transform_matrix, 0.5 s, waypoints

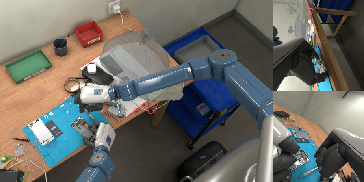R 754 111 64, 20 32 -93, 60 71 38, 0, tips 30 62 114, 25 66 176, 9 62 106, -14 57 94, -31 55 85. L 639 126 19, 73 19 -66, -26 96 -1, 38, tips 20 -24 176, 21 -105 178, 9 -62 94, -14 -59 84, -30 -58 76. Camera 178 408 1323, 35 -40 -85, -59 -79 13
right matrix: -0.774 0.600 0.202 0.754 0.631 0.707 0.320 0.111 0.050 0.375 -0.926 0.064; gripper: 0.000; thumb: 0.030 0.062 0.114; index: 0.025 0.066 0.176; middle: 0.009 0.062 0.106; ring: -0.014 0.057 0.094; little: -0.031 0.055 0.085
left matrix: -0.636 -0.263 0.725 0.639 -0.178 0.965 0.194 0.126 -0.751 -0.006 -0.661 0.019; gripper: 0.038; thumb: 0.020 -0.024 0.176; index: 0.021 -0.105 0.178; middle: 0.009 -0.062 0.094; ring: -0.014 -0.059 0.084; little: -0.030 -0.058 0.076

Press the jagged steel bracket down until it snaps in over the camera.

right matrix: -0.650 0.735 0.194 0.758 0.760 0.626 0.175 0.099 0.008 0.261 -0.965 0.069; thumb: 0.030 0.063 0.114; index: 0.025 0.068 0.177; middle: 0.009 0.062 0.105
left matrix: -0.639 -0.264 0.723 0.639 -0.179 0.964 0.194 0.126 -0.748 -0.005 -0.663 0.017; gripper: 0.024; thumb: 0.022 -0.030 0.176; index: 0.022 -0.099 0.177; ring: -0.015 -0.059 0.084
